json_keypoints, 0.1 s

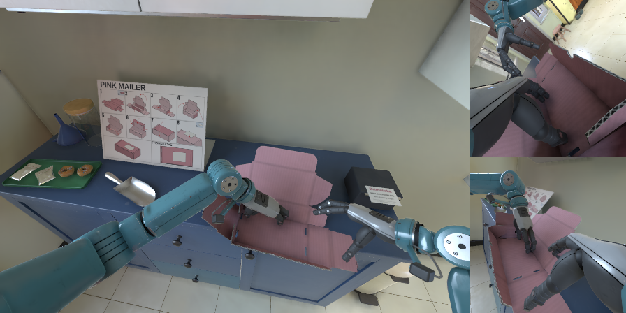R 415 -189 876, -7 48 -88, 83 52 22, 96, tips 15 -12 123, 21 106 124, 4 106 125. L 459 -19 820, 20 -3 -98, 3 100 -2, 80, tips 15 1 124, 21 -95 125, 4 -95 126. Base. Head 10 44. Camera 151 14 1361, 71 13 -69, 18 -98 0
{"right": {"points": [423.6, -246.6, 981.2, 367.0, -219.6, 863.6, 462.8, -159.1, 888.7], "thumb": [15.1, -12.4, 122.9], "index": [21.4, 106.1, 123.9], "middle": [3.8, 105.9, 125.2]}, "left": {"points": [434.4, -15.6, 937.4, 460.4, 30.8, 818.8, 457.5, -69.2, 821.2], "thumb": [15.3, 0.5, 124.2], "index": [20.9, -94.5, 125.3], "middle": [4.3, -94.6, 125.6]}, "base": [0.0, 0.0, 0.000], "head": [0.176, 0.767]}

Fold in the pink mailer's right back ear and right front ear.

{"right": {"points": [423.2, -274.2, 961.3, 361.0, -220.2, 856.5, 470.1, -184.9, 874.2], "thumb": [15.3, -12.3, 123.0], "index": [21.3, 106.7, 123.5], "middle": [3.9, 106.1, 125.2]}, "left": {"points": [434.0, -14.3, 922.5, 460.3, 32.0, 803.9, 457.4, -68.1, 806.5], "thumb": [15.3, 0.4, 124.3], "index": [20.8, -95.2, 125.5], "middle": [4.4, -94.4, 125.6]}}
